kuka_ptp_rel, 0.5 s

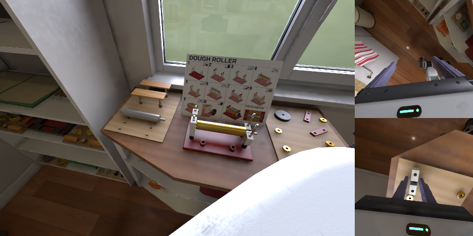R joints 89 132 -101 84 -88 78 -12, 40 -716 896, 0 0 -100, 58 82 0, 38. L joints 138 73 -124 120 108 -95 51, 360 340 1063, 0 0 -100, 13 -99 0, 128. Torso joints 393. Head -30 45. Camera 141 -41 1364, 61 -35 -71, -50 -87 0

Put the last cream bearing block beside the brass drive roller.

R: PTP_REL {A1 0.06, A2 0.16, A3 -0.04, A4 0.12, A5 0.00, A6 -0.20, A7 -0.05}
R: GRIP(0.0)
L: PTP_REL {A1 -0.02, A2 -0.05, A3 -0.01, A4 -0.03, A5 0.01, A6 0.03, A7 0.00}
